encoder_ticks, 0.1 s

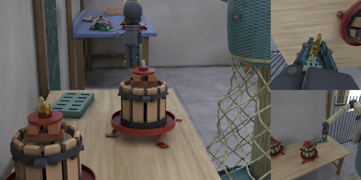R joints 116 38 48 117 -82 -59 -66, 649 -148 956, 0 0 -100, 70 71 0, 25. Torso joints 720. Base. Camera 1421 1436 1363, -42 -86 -29, -90 44 0
3367,2476,2590,3374,1120,1378,1292,25,720,0,0,2048

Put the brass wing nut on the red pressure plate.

3373,2415,2629,3336,1175,1365,1347,0,719,0,0,2048
